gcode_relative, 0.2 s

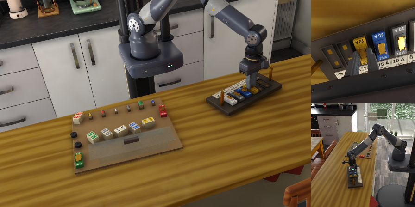R 523 334 53, 0 -1 -100, 27 -96 1, 18. Base. Camera 1523 -341 823, -79 20 -58, 30 95 -9

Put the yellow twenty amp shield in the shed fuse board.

G91 G1 X-0.2 Y-0.3 Z-5.3 A0.0 B0.0 C0.0 S0.0
